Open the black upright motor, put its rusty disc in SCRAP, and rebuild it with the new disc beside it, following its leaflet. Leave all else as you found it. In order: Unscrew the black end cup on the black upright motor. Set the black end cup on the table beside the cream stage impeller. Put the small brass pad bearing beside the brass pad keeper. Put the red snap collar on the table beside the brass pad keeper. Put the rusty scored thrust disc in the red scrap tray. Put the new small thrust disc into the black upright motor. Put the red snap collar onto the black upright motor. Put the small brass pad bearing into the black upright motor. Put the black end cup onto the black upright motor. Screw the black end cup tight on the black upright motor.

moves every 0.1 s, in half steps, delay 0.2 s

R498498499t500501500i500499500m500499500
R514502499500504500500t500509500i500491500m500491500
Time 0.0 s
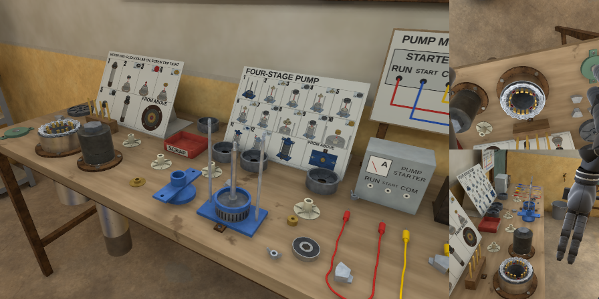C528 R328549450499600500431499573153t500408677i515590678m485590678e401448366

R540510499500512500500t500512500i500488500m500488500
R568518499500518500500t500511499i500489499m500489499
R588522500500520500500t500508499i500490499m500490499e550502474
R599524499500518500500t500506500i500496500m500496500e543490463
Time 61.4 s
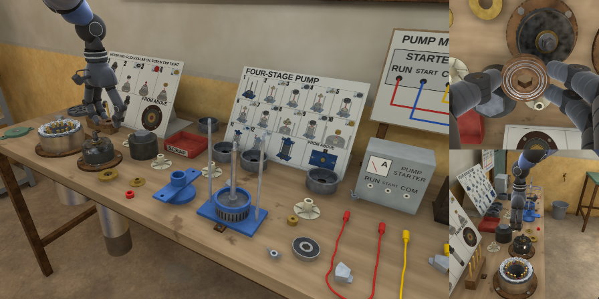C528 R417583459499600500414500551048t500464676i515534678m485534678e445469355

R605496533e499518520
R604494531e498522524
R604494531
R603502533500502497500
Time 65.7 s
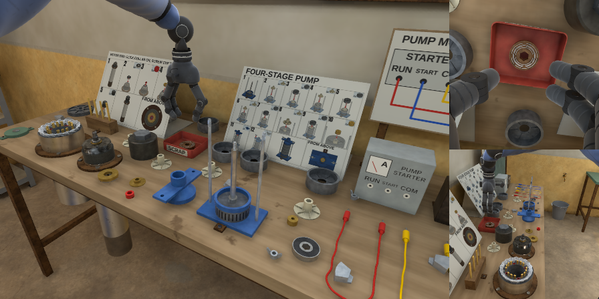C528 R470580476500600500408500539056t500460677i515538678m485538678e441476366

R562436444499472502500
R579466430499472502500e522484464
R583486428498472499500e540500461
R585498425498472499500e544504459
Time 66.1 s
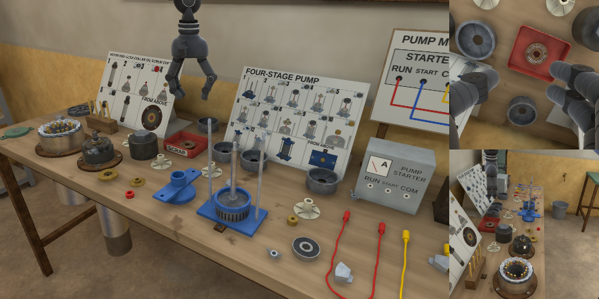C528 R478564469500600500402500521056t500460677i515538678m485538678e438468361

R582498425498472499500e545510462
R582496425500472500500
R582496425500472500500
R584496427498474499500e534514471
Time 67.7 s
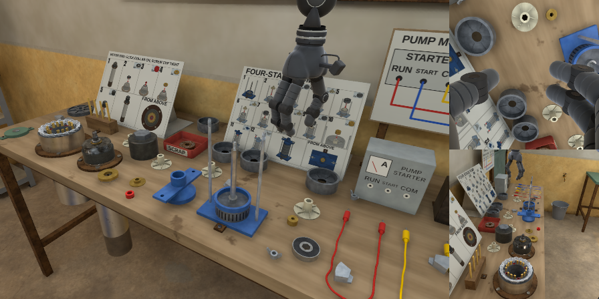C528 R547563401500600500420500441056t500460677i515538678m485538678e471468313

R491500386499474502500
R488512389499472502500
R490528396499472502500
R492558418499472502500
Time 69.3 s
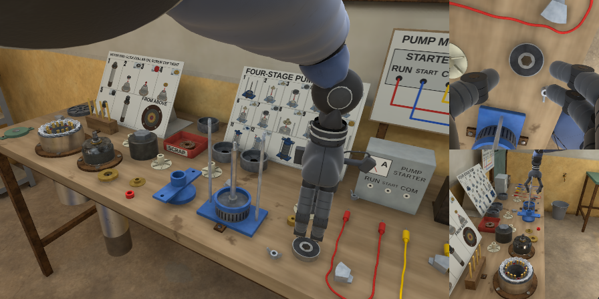C528 R546596361500600500463500407056t500460677i515538678m485538678e486484270

R499494502
hold
hold
hold
R497522495t500495500i500505500m500506500e514526501
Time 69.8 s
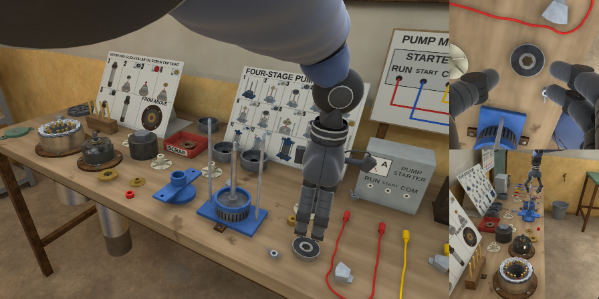C528 R546596361500600500463500407056t500460677i515538678m485538678e486484271

R496548492e526554490
R498560493e528558492
R500552497500500500500i500502500
R497528500
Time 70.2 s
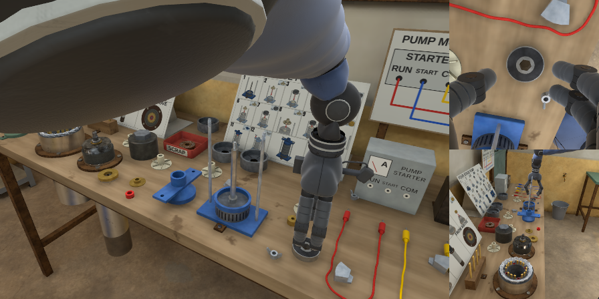C528 R546604360500600500463500407065t500455677i515542678m485543678e490491269

hold
hold
hold
R497498500
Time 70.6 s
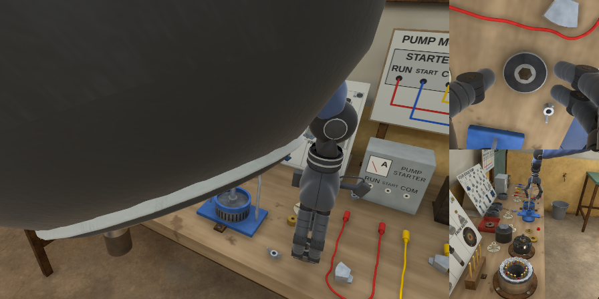C528 R546608360500600500463500407066t500455677i515543678m485544678e491493269

R496502499
R496504499
R496506499
R497506500
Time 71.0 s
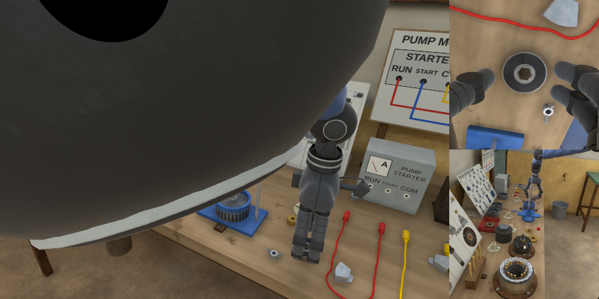C528 R546609360500600500463500407066t500455677i515543678m485544678e491493269

R497508500
R497508500
R497506500
R497506500
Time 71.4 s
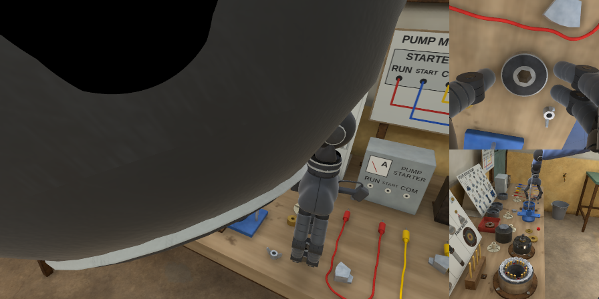C528 R546611360500600500463500407066t500455677i515543678m485544678e491494269

R497506500
R497506500
hold
hold
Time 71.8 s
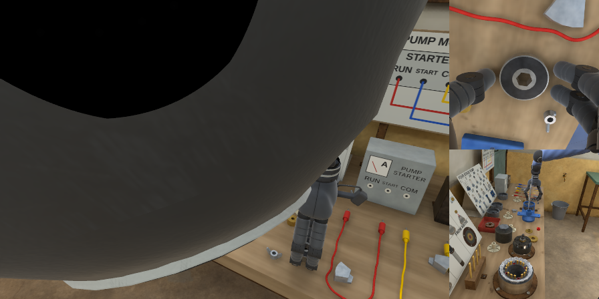C528 R546613360500600500463500407066t500455677i515543678m485544678e492496269

R497500500500498500500t500504500i500496500m500496500
R497500500500496500500t500512500i500488500m500488500e507518501
Re507520498
R498502499t500512500i500488500m500488500
Rt500504499i500497499m500499499
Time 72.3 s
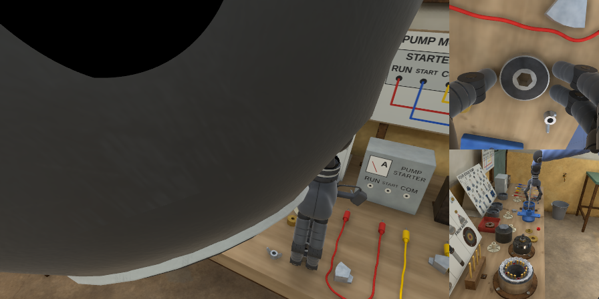C528 R546613360500600500465500406054t500461677i515537678m485537678e492497269

Rt500515495i500489497m500491497
Rt500526491i500481494m500483495
R497500500t500527491i500478494m500481495
R497488500t500528491i500476494m500479495
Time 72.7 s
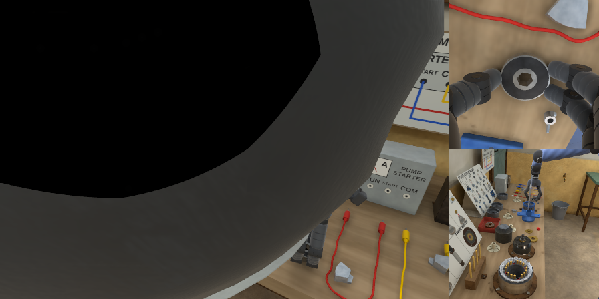C528 R546613360500600500465500406050t500463676i515536678m485535678e492497269

R497474500m500478494
R497448500m500479494
R496426499
R493400499501508498500
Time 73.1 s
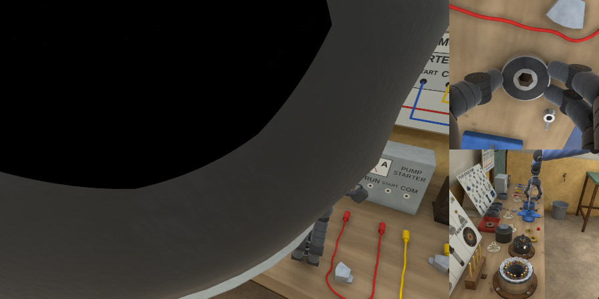C528 R546609360500600500465500406048t500464676i515535678m485534678e492495268

R484390497500516500500e480456499
R462394489500524500500
R436412480497530500500
R413442470497532500500e481474448
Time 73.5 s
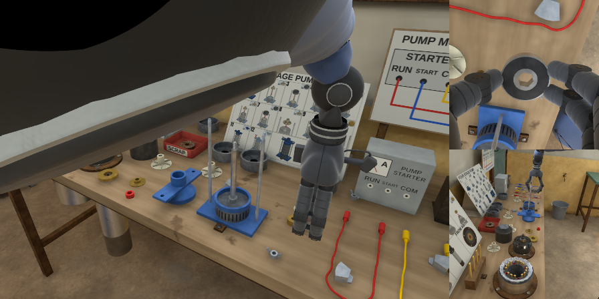C528 R543589359500600501456501410048t500464676i515535678m485534678e487486264

R397470467499532502500e483484439
R390488463499530502500e478482435
R387496464499530502500e477482440
R387496464499532502500e482492441
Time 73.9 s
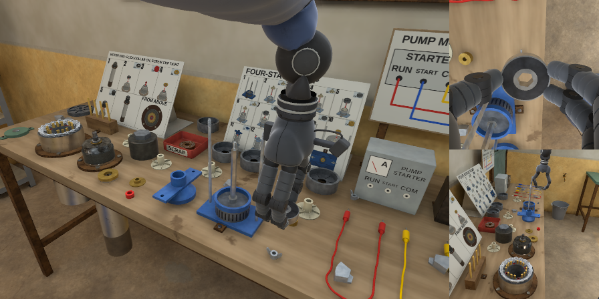C528 R524581352501600500437501423048t500464676i515535678m485534678e483482251

R387496464500532503500e487508440
R387498464500530503500e490516443
R387498464500530503500e491516448
R387498464497532503500e491514454
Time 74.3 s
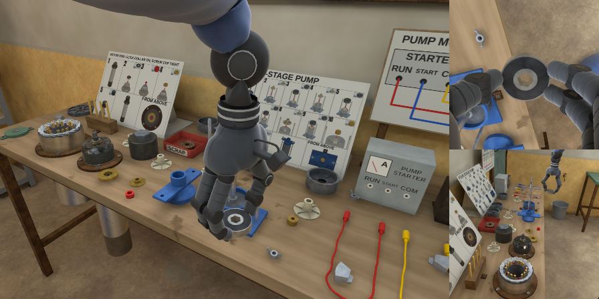C528 R504581345501600500423501437048t500464676i515535678m485534678e480480241

R387498467497532503500e493514458
R386498478500532503500e493508471
R386496494500530503500e495498491
R393496523500530503500e498482524
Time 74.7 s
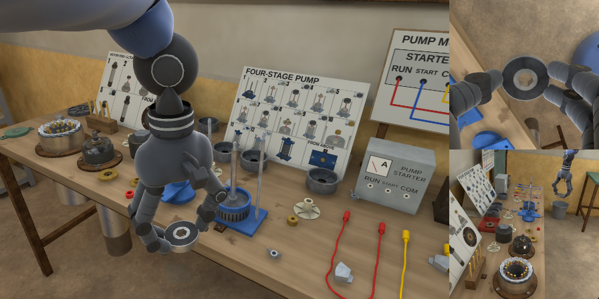C528 R478581337502600500409502458048t500464676i515535678m485534678e477482229

R403498555497532503500e506468559
R420498581497532503500e510462591
R434498596500530503500e509466606
R441496602502530501500e507470607
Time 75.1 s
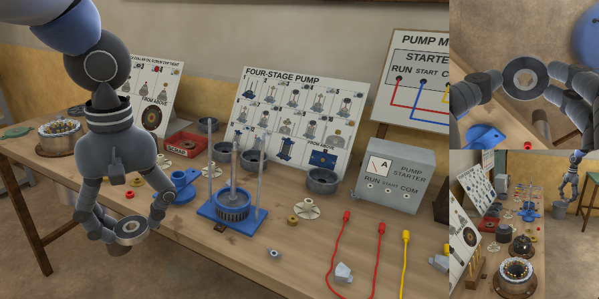C528 R459581346501600499402501480048t500464676i515535678m485534678e477475242

R444498602502532501500e503474609
R443498603502532501500e502478611
R445496605502532501500e498482610
R445496605502530501500e496488611
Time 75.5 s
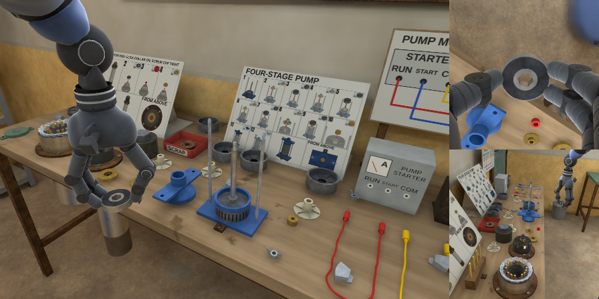C528 R449581364501600499400501499048t500464676i515535678m485534678e477469260

R445498605502530501500e493492609
R445498605503530500500e489494608
R445498605503532500500e484498607
R445496605503532500500e480500606
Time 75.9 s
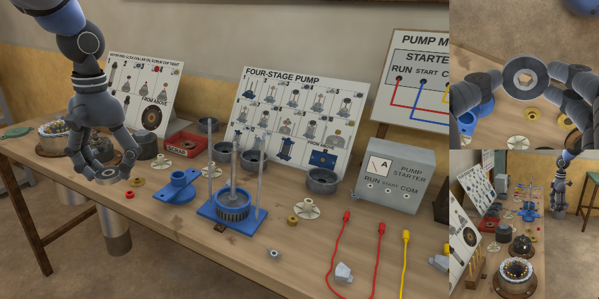C528 R436581387501600499403501524048t500464676i515535678m485534678e473464291

R445498605502532501500e477504606
R445498605502530501500e476506605
R445498605503530500500e473510602
R445498605503532500500e468512601
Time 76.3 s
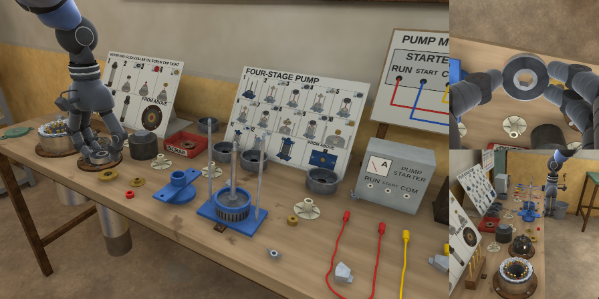C528 R424581409500600498411501545048t500464676i515535678m485534678e467463314

R443498603503532500500e464514600
R444498602503530500500e461516597
R446498603503530500500e458518595
R446500603503532500500e453522594
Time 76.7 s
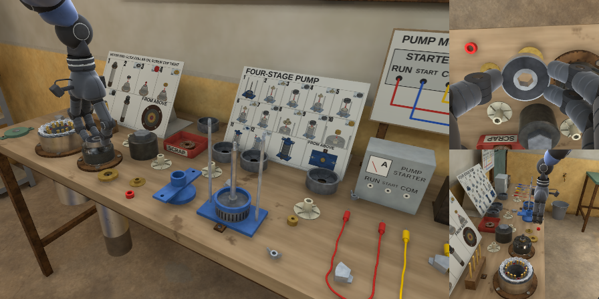C528 R413581430500600499423501564048t500464676i515535678m485534678e458465335

R447500599503530500500e452522590
R454506581503524500500e460524576
R466512560503518500500e473524558
R482516532
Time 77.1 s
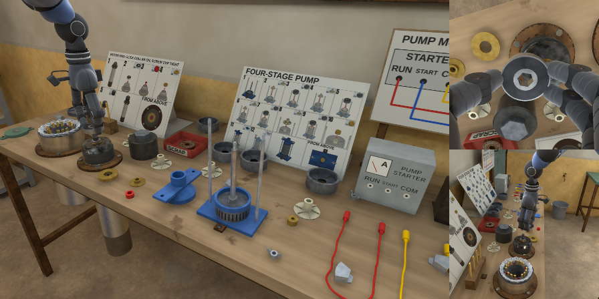C528 R402582450500600499438501579048t500464676i515535678m485534678e447469353

R494516511
R498510499
R498502499500500500500
hold
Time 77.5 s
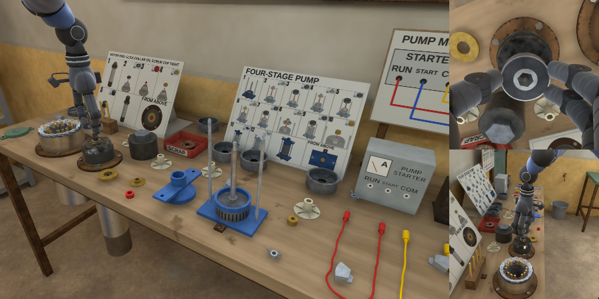C528 R400586454500600500441500581048t500464676i515535678m485534678e446472357

hold
hold
R498498499
R501500498500498500500
R500504500
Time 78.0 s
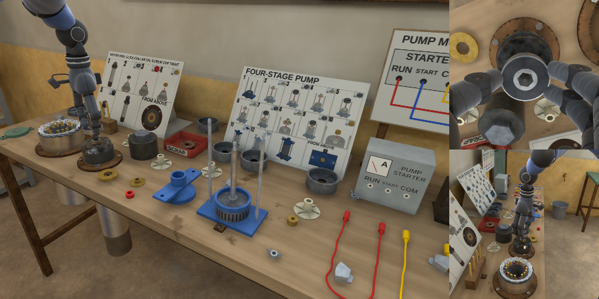C528 R400586454500600500442500581048t500464676i515535678m485534678e446472357

R497506500
R496508499
R497508500
R498508499
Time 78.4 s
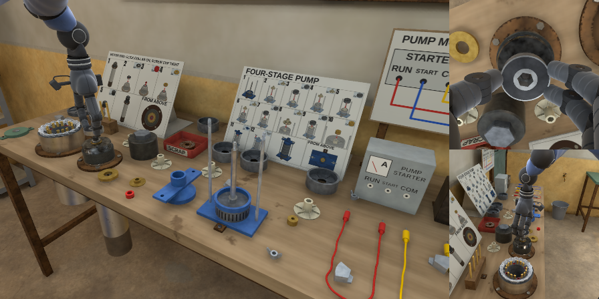C528 R400587454499600500441500581048t500464676i515535678m485534678e446473358

R497508500
R497508500
R497508500
R496508499
